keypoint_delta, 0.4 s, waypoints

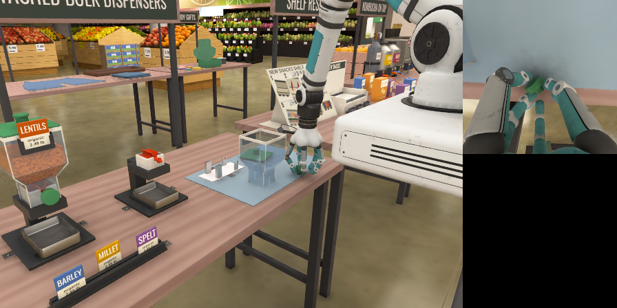R 245 456 1053, 0 100 0, 100 0 -3, 48, tips 0 -35 148, 15 -4 150, 18 25 147, -18 24 146, -12 -2 148. Base. Camera 480, 0 36 93, 100 1 0

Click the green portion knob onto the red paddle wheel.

R500500500481500501518500500t500518497i489501495m513519505r486519505l510499496
